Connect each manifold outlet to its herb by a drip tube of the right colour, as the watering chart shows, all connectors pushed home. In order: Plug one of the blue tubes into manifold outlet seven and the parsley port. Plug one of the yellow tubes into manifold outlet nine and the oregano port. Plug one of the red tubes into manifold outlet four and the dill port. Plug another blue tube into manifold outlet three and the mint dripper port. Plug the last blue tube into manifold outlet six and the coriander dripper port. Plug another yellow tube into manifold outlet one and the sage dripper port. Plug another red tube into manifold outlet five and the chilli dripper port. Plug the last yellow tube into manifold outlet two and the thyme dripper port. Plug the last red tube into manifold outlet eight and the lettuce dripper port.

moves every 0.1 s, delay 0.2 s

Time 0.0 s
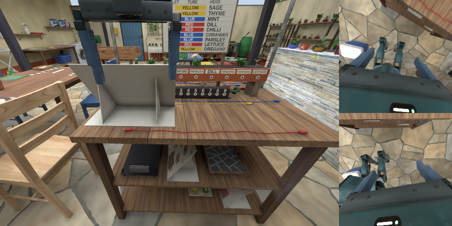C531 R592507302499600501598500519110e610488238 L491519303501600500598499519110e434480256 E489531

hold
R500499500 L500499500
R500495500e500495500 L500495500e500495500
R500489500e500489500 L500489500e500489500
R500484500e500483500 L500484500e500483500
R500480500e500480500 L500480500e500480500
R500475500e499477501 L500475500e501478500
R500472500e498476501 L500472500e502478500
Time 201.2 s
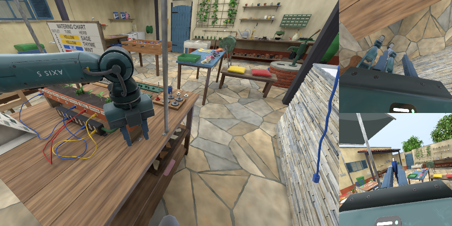C536 R564429321489469594599500512013e620500254 L484577315508600494587496549040e407523293 E500535

L555535504483481483500
L556532504485481481500
L557531505486481479500
L557529506487481479500
L557529506487481479500
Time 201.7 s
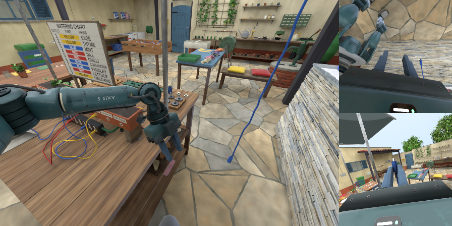C536 R564429321489469594599500512013e620500254 L512595317540587470565496576040e421541303 E500535

L556528506488481479500
L550525507489482480500e518543495
L542521506491484483500e517538493
L530515506494488488500
L519509504496492492500
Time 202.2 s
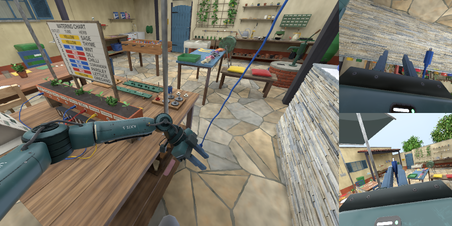C536 R564429321489469594599500512013e620500254 L540610320575559472536498593040e431565303 E500535

L509504503
L503501501500499498500
hold
hold
hold
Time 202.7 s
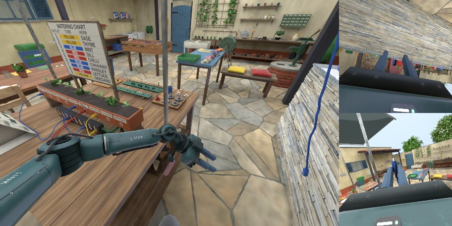C536 R564429321489469594599500512013e620500254 L547613321583550476527500596040e435574300 E500535

hold
hold
hold
hold
hold
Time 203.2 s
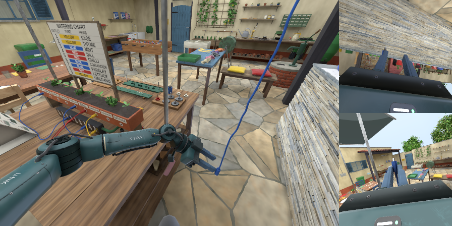C536 R564429321489469594599500512013e620500254 L547613321583550477527500596040e435574300 E500535

hold
hold
hold
hold
hold
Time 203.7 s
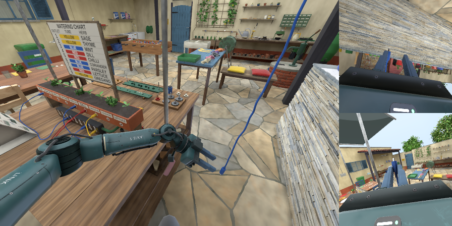C536 R564429321489469594599500512013e620500254 L547613321583550477527500596040e435574300 E500535

hold
hold
hold
hold
hold
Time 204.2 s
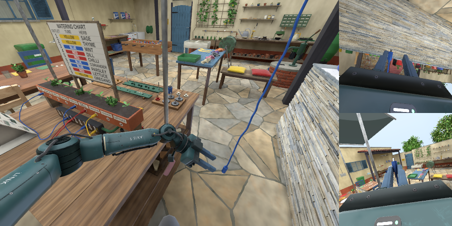C536 R564429321489469594599500512013e620500254 L547613321583550477527500596040e435574300 E500535

hold
hold
hold
hold
hold
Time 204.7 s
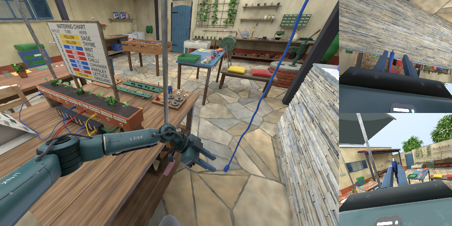C536 R564429321489469594599500512013e620500254 L547613321583550477527500596040e435574300 E500535

hold
hold
hold
hold
hold
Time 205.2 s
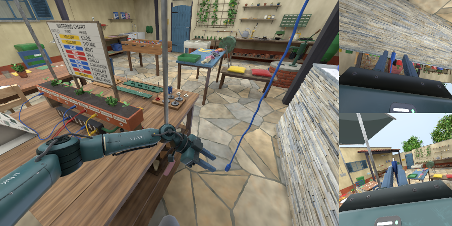C536 R564429321489469594599500512013e620500254 L547613321583550477527500596040e435574300 E500535

hold
hold
hold
hold
hold
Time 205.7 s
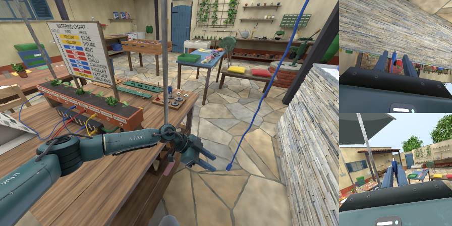C536 R564429321489469594599500512013e620500254 L547613321583550477527500596040e435574300 E500535

hold
hold
hold
hold
hold
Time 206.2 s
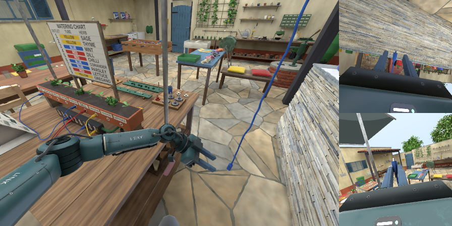C536 R564429321489469594599500512013e620500254 L547613321583550477527500596040e435574300 E500535

hold
hold
hold
hold
hold
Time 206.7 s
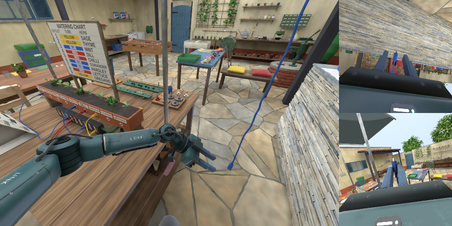C536 R564429321489469594599500512013e620500254 L547613321583550477527500596040e435574300 E500535

hold
hold
hold
hold
hold
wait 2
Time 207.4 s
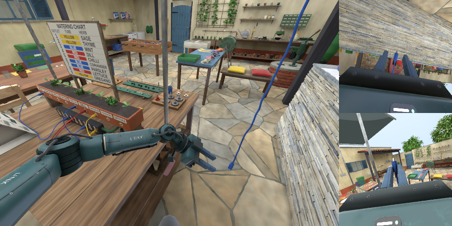C536 R564429321489469594599500512013e620500254 L547613321583550477527500596040e435574300 E500535

L506500499
L512500498
L520500497
L524500497
L527499496501500501500
L527499496
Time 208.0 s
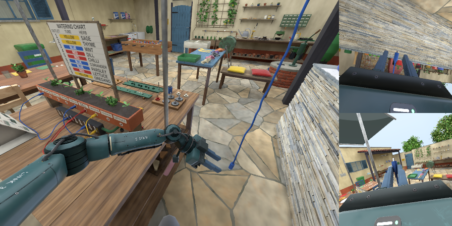C536 R564429321489469594599500512013e620500254 L553613320583550476527500596040e439574301 E500535

L522499497
L516500498
L508500499
hold
hold
